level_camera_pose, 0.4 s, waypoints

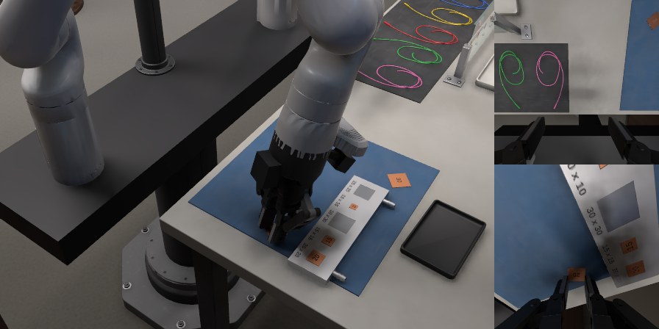R 37 577 497, -23 97 -12, 46 0 -89, 24. L 202 459 869, 0 100 0, -58 0 -82, 85. Camera 604, 0 69 73, 100 0 0
R509644374477597488546500411024 L551615467500600500442500418085

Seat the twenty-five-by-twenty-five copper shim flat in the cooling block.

R518636379479597485559500419023
